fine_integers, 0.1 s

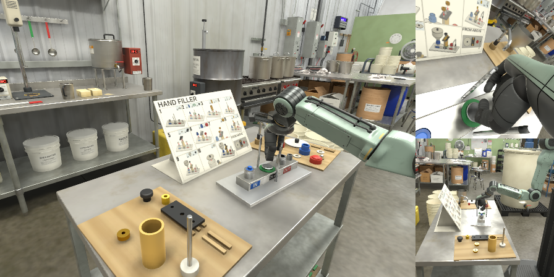R 565 -48 76, 1 3 -100, 64 -77 -1, 7, tips 22 38 129, 24 75 131, 8 52 89, -13 48 79. Base. Camera 121 613 437, 71 -60 -36, -64 -77 3
56522,-4793,7640,-29325,-10669,-359,692,2203,3753,12887,2394,7507,13095,832,5203,8916,-1338,4814,7923,0,0,0

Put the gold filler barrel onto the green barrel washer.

56525,-4794,9631,-29326,-10669,-354,1249,2203,3253,12888,2294,8007,13095,832,5196,8883,-1340,4814,7935,0,0,-3
